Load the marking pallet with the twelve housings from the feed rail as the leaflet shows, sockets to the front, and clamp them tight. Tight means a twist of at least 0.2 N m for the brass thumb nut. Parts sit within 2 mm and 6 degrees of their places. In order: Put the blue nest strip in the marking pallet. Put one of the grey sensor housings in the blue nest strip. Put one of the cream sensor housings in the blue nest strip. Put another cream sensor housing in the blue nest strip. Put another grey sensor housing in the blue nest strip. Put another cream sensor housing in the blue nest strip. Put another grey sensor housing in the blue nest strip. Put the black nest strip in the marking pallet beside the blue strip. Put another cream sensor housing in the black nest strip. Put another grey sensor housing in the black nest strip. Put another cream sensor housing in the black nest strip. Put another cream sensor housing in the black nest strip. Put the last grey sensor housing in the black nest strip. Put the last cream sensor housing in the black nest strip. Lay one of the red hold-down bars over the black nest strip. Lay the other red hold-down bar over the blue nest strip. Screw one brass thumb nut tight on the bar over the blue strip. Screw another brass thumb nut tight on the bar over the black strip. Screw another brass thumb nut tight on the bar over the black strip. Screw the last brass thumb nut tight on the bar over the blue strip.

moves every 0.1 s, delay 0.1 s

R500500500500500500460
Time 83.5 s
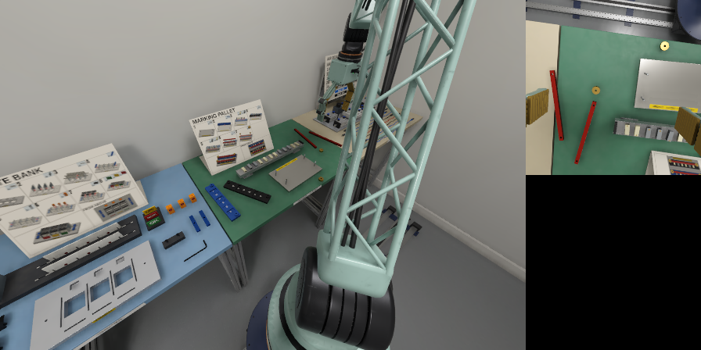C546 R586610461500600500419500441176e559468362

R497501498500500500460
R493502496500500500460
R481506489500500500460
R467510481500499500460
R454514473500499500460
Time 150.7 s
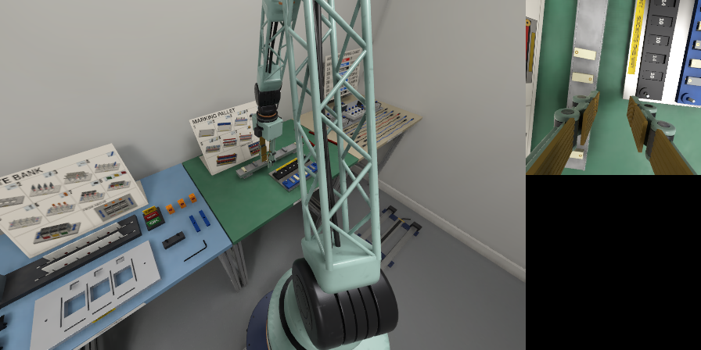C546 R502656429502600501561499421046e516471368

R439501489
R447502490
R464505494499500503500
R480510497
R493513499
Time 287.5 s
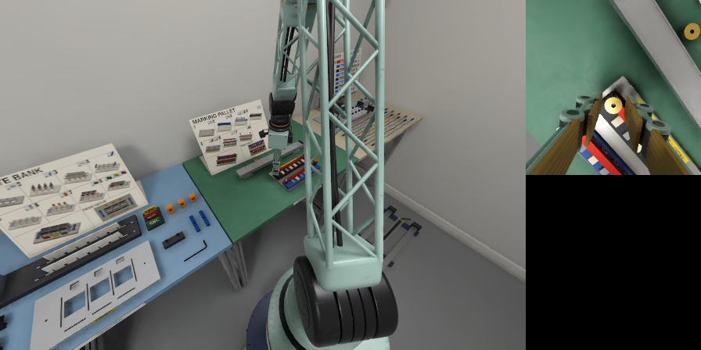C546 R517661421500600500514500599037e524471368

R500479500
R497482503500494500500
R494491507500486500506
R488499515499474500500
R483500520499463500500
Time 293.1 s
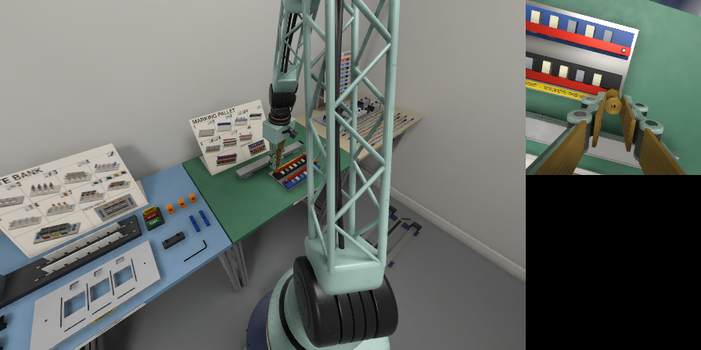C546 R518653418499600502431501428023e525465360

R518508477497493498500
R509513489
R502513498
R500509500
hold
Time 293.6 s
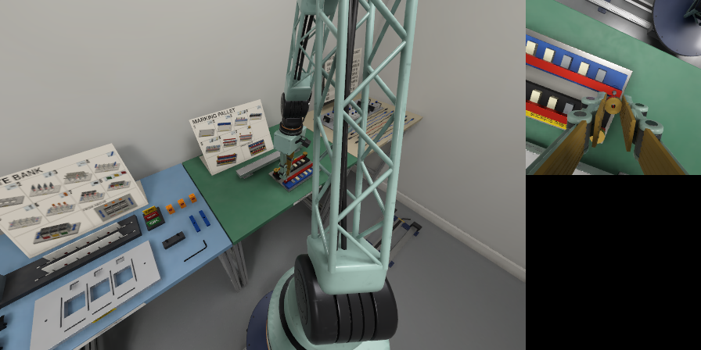C546 R527657407500600500439500421023e530464360

hold
R500500500
hold
hold
hold
R501500499
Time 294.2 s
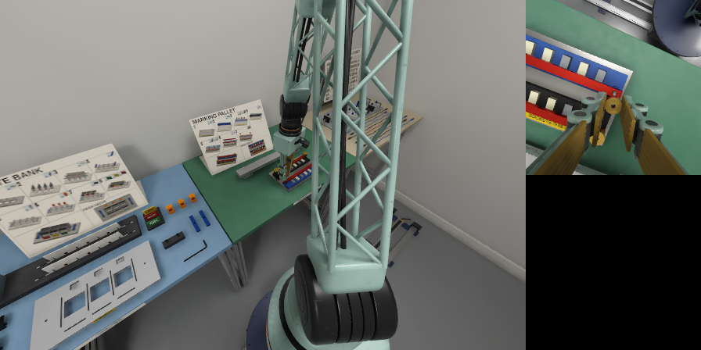C546 R527658407500600500439500421023e529465361

R503500498
R505501496
R506501495
R505502496
R504501497500500500500
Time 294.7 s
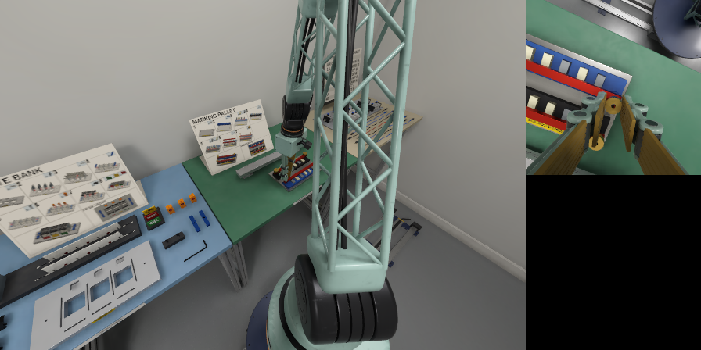C546 R529659406500600500439500421023e531465361

R502503499
R500503500
R500504500
R500504500
hold
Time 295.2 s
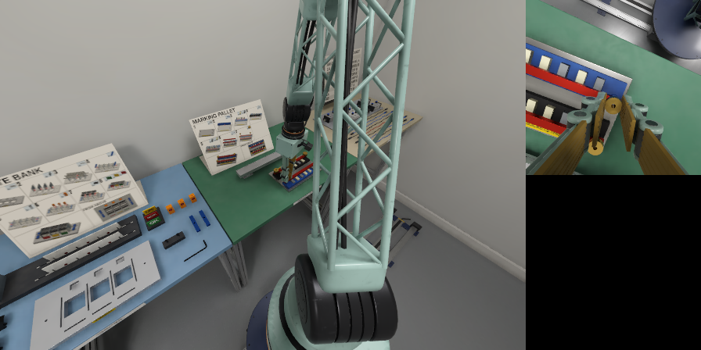C546 R529660405500600500439500421023e531466362

R500501500500501500500
R500501500500504500500
R500501500500510500500
R500501500500523500500
R500501500500535500500
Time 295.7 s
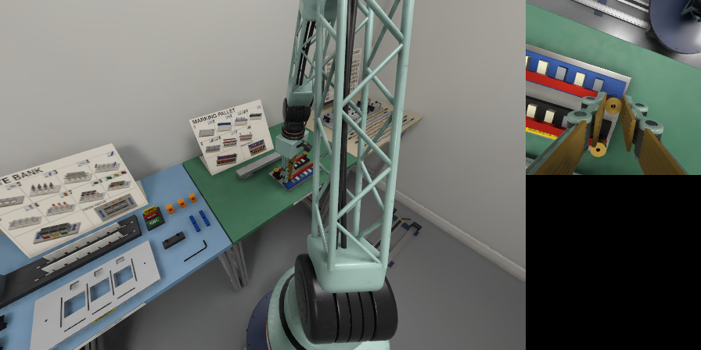C546 R529660405500600500431500427023e531466362

R500501500500541500500
R500501500500541500500
R500501500500542500500
R500501500500542500500
R500501500500540500500
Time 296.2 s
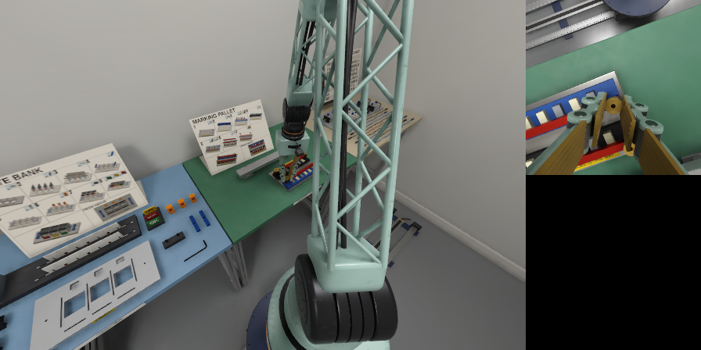C546 R529660405500600500400500492023e531466362

R500501500500530500500
R500501500500518500500
R500501500500509500500
hold
hold
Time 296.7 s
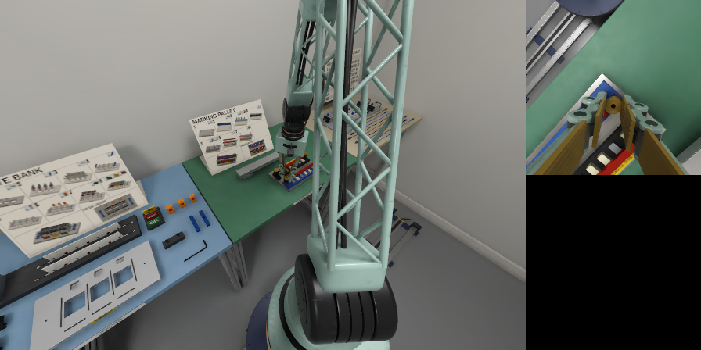C546 R529661405500600500405500530023e531466362

R500500500
hold
hold
hold
R500500500500500500510
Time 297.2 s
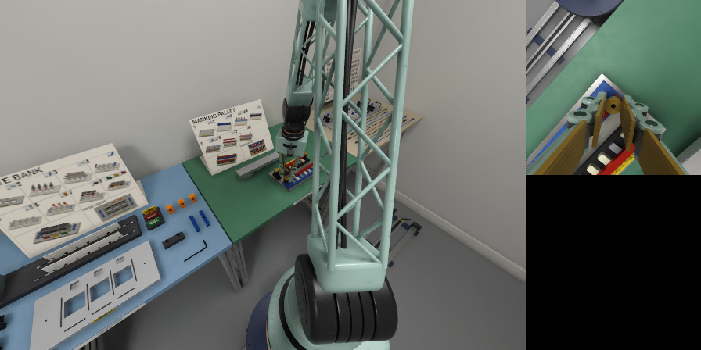C546 R529661405500600500405500530023e531466362

R500500500500500500506
hold
hold
hold
R498500501
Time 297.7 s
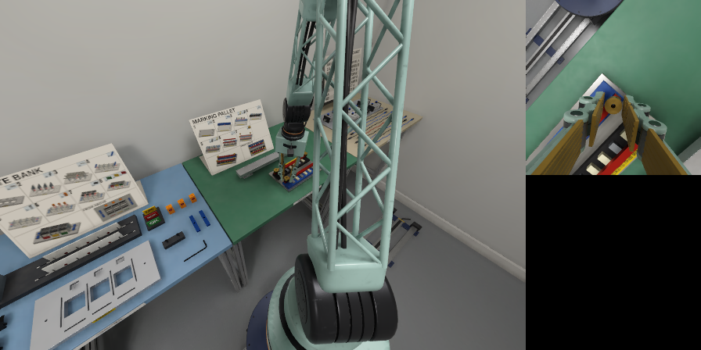C546 R529661405500600500405500530030e531466362

R496500501
R494500495
R494500486
R498500485
R504500491
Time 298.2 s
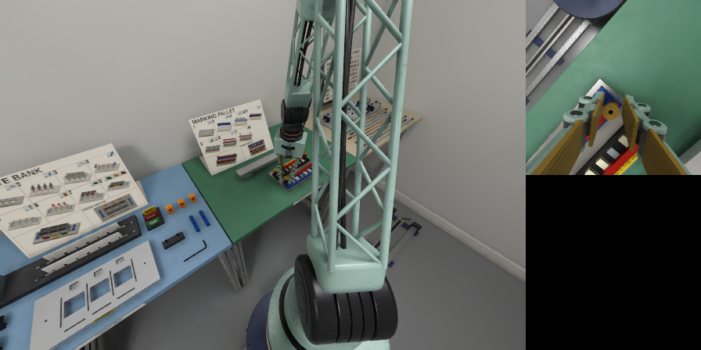C546 R528661402500600500405500530030e530466362

R508501502
R509501513
R509501520
R508500522
R503500516
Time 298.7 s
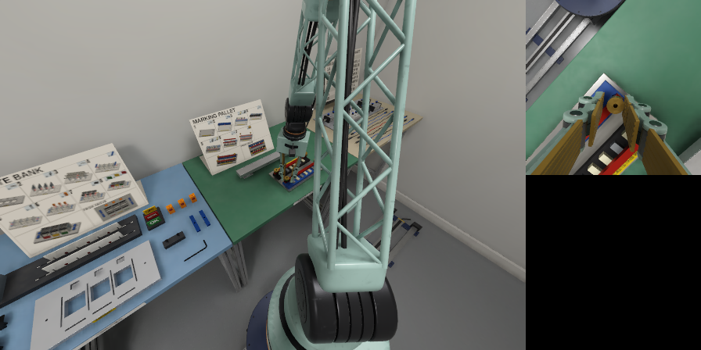C546 R531661406499600500405499530031e532466362

R497500510501500499500
R492500498
R491500487
R492500480
R492500479
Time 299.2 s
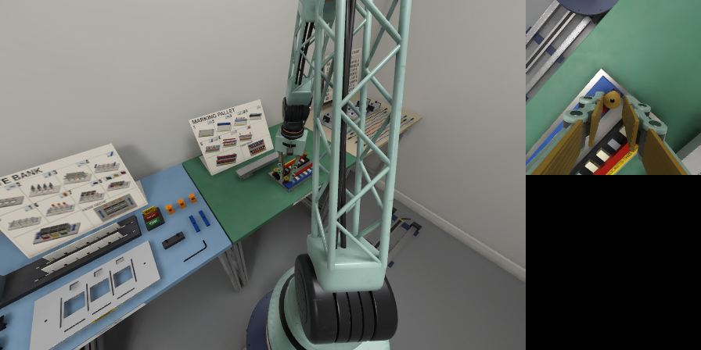C546 R529661407500600500405500530031e531467363

R497500483
R504500490
R508500502
R509500513
R509501520
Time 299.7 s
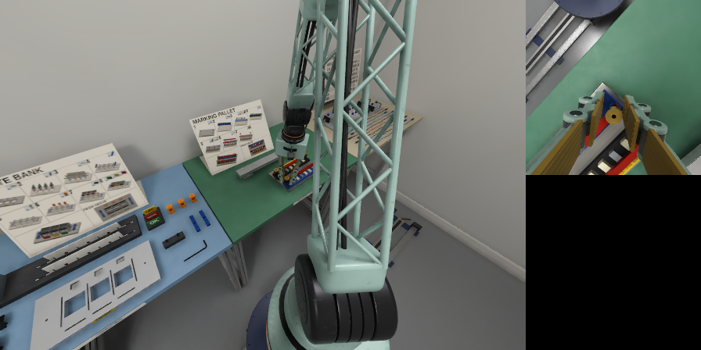C546 R529661402500600501404499530030e531465361

R509501522
R503501517
R497500509
R493500498
R491500487
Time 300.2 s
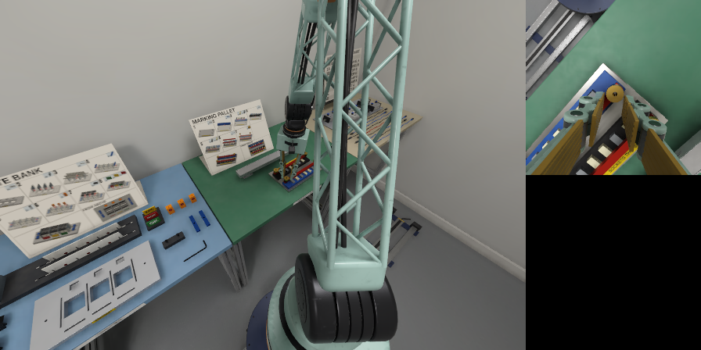C546 R530661410499600500405499530030e533467364

R492500480
R492500479
R497500483
R504500491
R508500502
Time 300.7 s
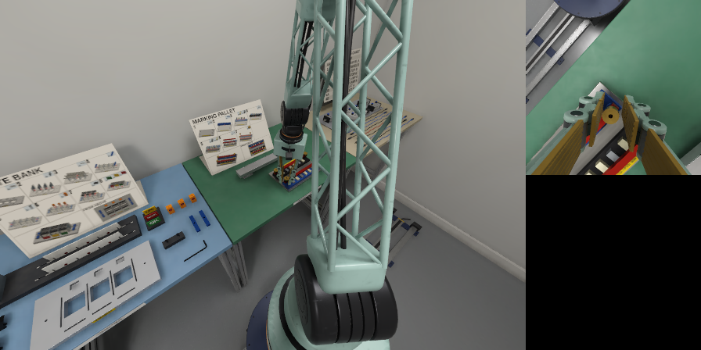C546 R528661401500600501405500530030e530465361

R509500513
R508500520
R509500522
R503500517
R497501509
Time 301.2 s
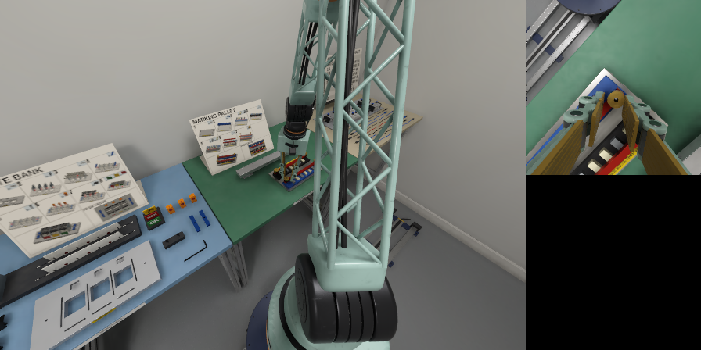C546 R531661408499600500405499530030e533467363

R492500498
R491500488
R492500480
R492500479
R497500483
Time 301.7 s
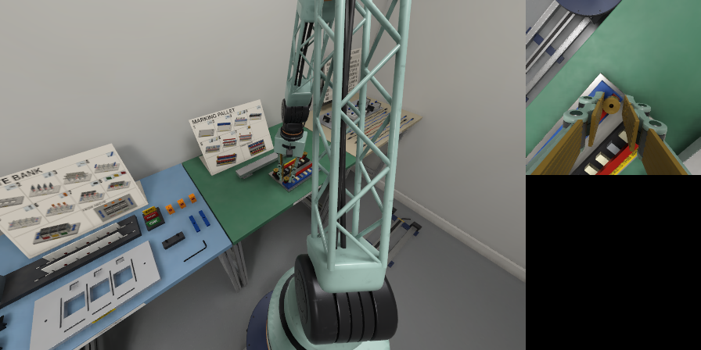C546 R528661404500600500405500530030e530466363

R504500491
R508500502
R509500513
R508500520
R508500521
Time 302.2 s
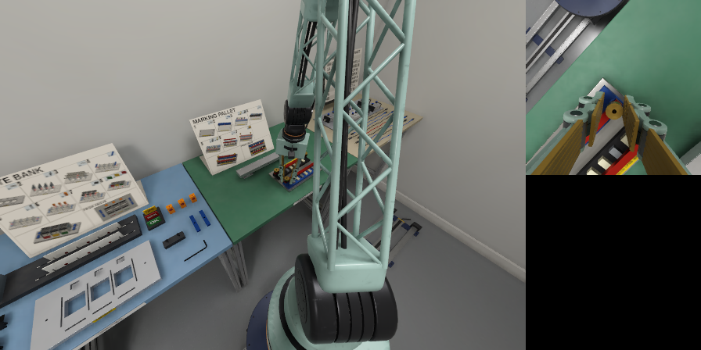C546 R530661404500600501405499530031e532466362

R503500517
R497500509
R493500498
R491500487
R492500480
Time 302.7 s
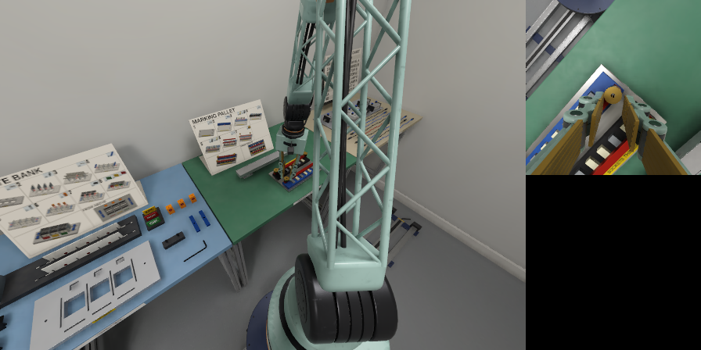C546 R529661408500600500405500530030e532467364

R492500479
R497500484
R504500491
R508500502
R509500513
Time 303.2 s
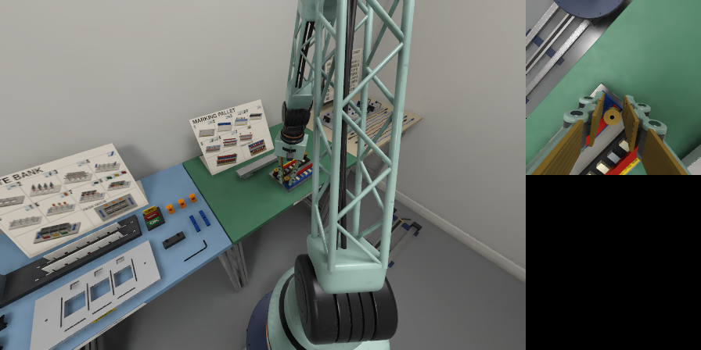C546 R529661401500600501405500530030e530465361

R508500520
R509500521
R503500517
R497500509
R492500498
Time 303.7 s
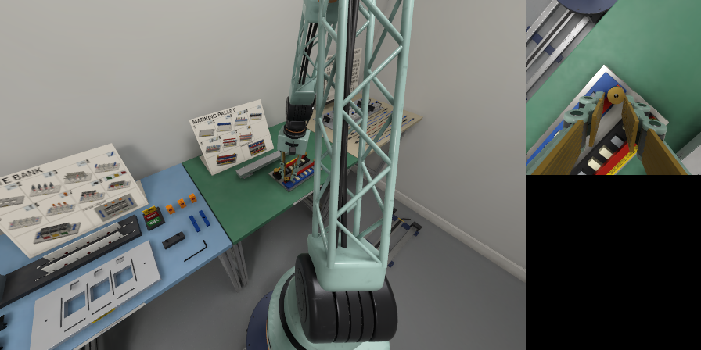C546 R531661410499600500405499530030e533467364

R491500487
R492500481
R492500479
R497500483
R504500490
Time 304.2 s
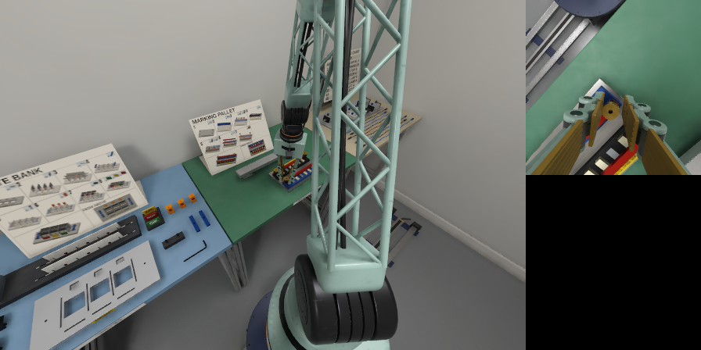C546 R527661402500600501405500530030e530466362

R508500502
R509500513
R508500521
R509500522
R504500517
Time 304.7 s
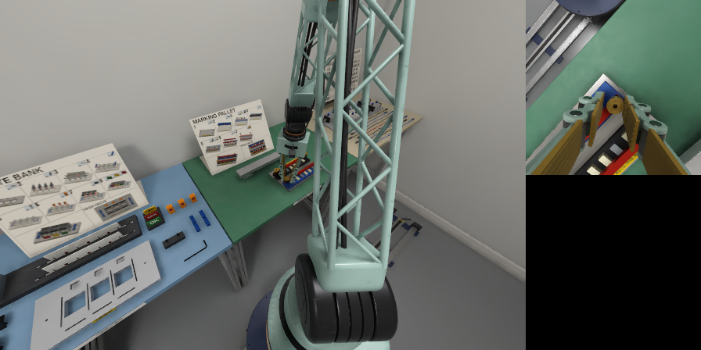C546 R531661406499600500404499530030e532466363

R497500509
R492500498
R491501488
R495501485
R500500491
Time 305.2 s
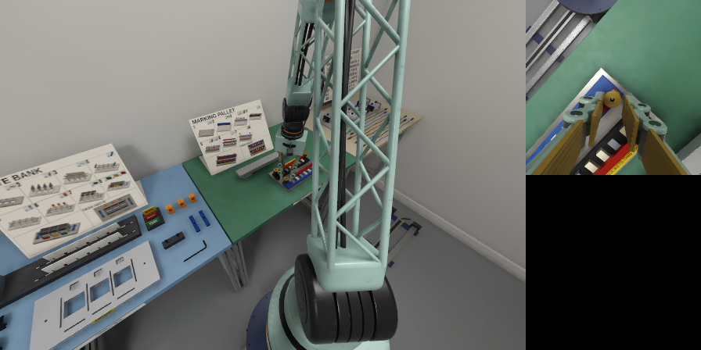C546 R529661407500600500404500530031e531467364

R502500495
hold
hold
hold
hold
R500500501500500500471
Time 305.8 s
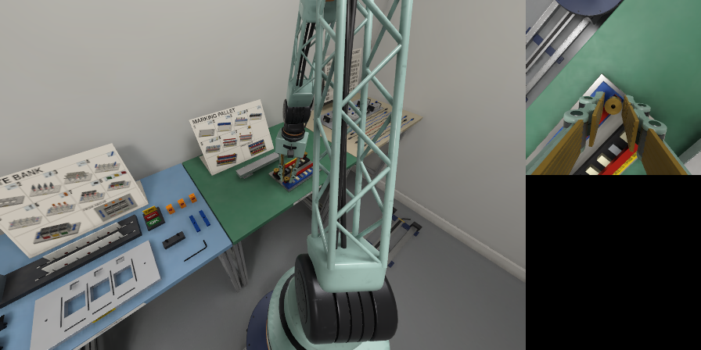C546 R529661405500600500405500530030e531466363

hold
hold
hold
hold
hold
R500500500500505500500
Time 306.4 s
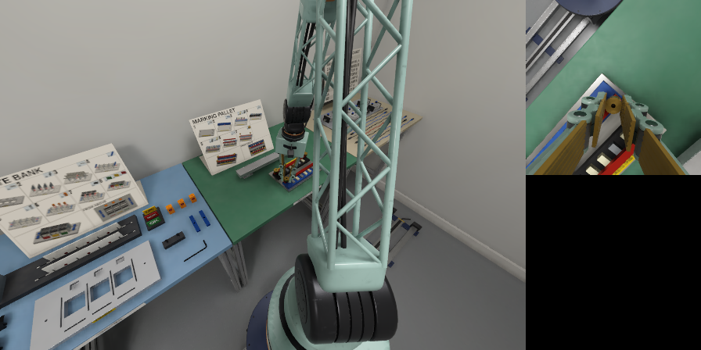C546 R529661405500600500405500530023e531467363

R500500500500518500500
R500500500500532500500
R500500500500538500500
R500500500500539500500
R500500500500540500500
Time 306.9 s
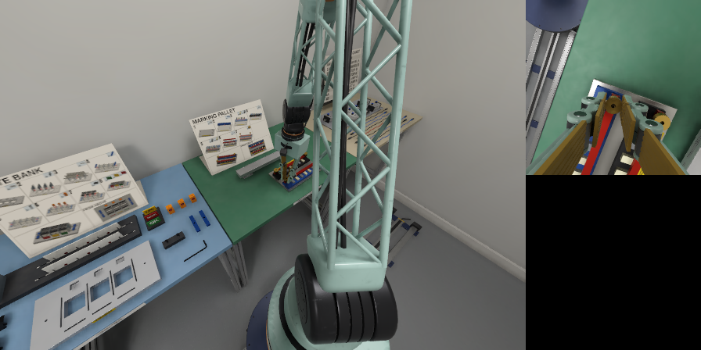C546 R529661405500600500426500568023e531467363

R500500500500540500500
R500500500500540501500
R500500500500539501500
R500499500500539500500
R500499500500534500500
